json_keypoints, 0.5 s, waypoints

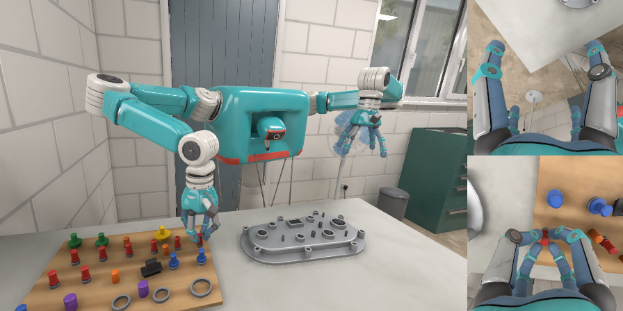R 378 -419 924, 1 0 -100, -77 -64 -1, 16, tips 0 -14 123, 15 0 123, 0 15 123, -15 0 123. L 412 122 1092, 0 0 -100, 0 -100 0, 126, tips 0 73 123, 73 0 123, 0 -73 123, -73 0 123. Base. Camera 812 -593 1253, -83 49 -27, 50 86 4
{"right": {"points": [376.7, -419.0, 1043.8, 391.6, -407.6, 923.9, 363.7, -430.6, 923.7], "thumb": [0.0, -14.3, 123.0], "index": [15.2, 0.0, 123.2], "middle": [0.0, 15.3, 123.3], "ring": [-15.3, 0.0, 123.3]}, "left": {"points": [412.2, 122.4, 1212.5, 412.2, 49.3, 1092.5, 412.3, 195.4, 1092.5], "thumb": [0.0, 72.7, 123.1], "index": [72.8, 0.0, 123.1], "middle": [0.0, -72.8, 123.1], "ring": [-72.8, 0.0, 123.1]}, "base": [0.0, 0.0, 0.000]}

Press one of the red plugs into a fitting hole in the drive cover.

{"right": {"points": [376.1, -418.8, 1042.0, 384.8, -412.5, 922.0, 369.4, -425.3, 921.9], "thumb": [0.0, -9.7, 122.5], "index": [9.6, 0.0, 122.6], "middle": [0.0, 9.4, 123.0], "ring": [-9.1, 0.0, 122.9]}, "left": {"points": [412.2, 122.5, 1212.4, 412.3, 49.4, 1092.4, 412.4, 195.5, 1092.4]}, "base": [0.2, 0.0, -0.001]}
